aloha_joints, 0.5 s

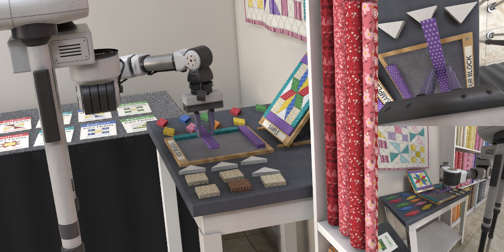R joints -89 87 82 138 86 97 40, 543 109 73, 1 0 -100, -100 0 -1, 27. Torso joints 579. Base. Camera 178 -1639 619, 17 94 -28, 97 -20 -9
[-1.547, 1.526, 1.429, 2.415, 1.500, 1.690, 0.697, 0.24, 0.579, 0.000, 0.000, 0.000]

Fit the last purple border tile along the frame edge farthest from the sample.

[-1.809, 1.475, 1.480, 2.498, 1.557, 1.700, 0.884, 0.21, 0.578, 0.000, 0.000, 0.000]
